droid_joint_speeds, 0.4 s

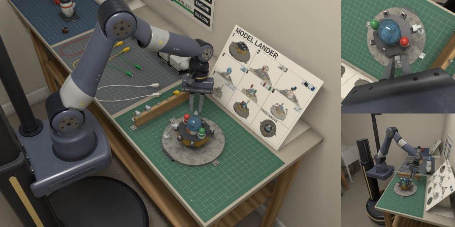R joints 7 40 80 -17 71 127, 502 -116 101, -20 -26 -95, -80 60 0, 21. Torso joints 475. Base. Camera -36 -890 1096, 33 59 -74, 87 -49 -1

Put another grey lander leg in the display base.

[-0.31, -0.48, 0.60, -0.06, -0.25, -0.32, 0.76, 0.000, 0.000, 0.000, 0.000]
